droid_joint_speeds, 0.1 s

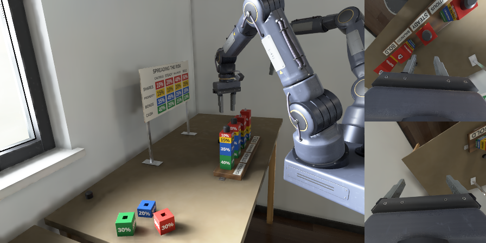R joints 10 30 10 62 -24 79 -8, 578 -330 325, 17 2 -98, -11 99 0, 110. L joints -16 25 -5 97 -20 63 9, 460 171 222, 0 0 -100, 21 98 0, 46. Torso joints 535. Base. Camera -318 910 493, 80 -52 -29, -56 -83 -6

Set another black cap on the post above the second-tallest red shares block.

[0.00, 0.00, 0.00, 0.00, 0.00, 0.00, 0.00, 0.00, -0.08, 0.65, 0.04, -0.63, 0.04, 0.02, 0.12, 0.58, 0.000, 0.000, 0.000, 0.00]
